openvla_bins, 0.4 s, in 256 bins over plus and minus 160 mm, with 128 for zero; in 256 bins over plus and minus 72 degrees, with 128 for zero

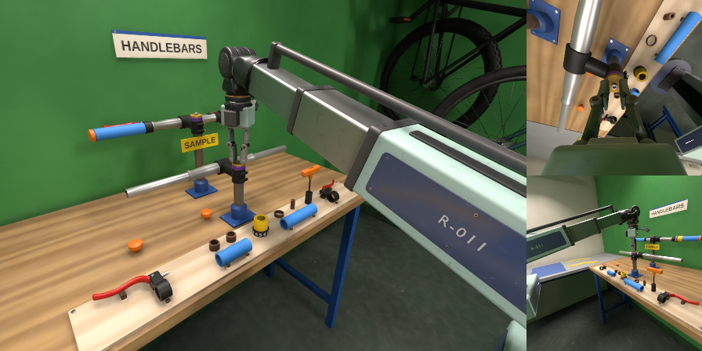R -66 -51 703, -3 91 42, 94 17 -29, 17. Base. Camera 1242, 3 -91 -42

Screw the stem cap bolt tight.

128 128 128 128 116 122 0 128 128 128
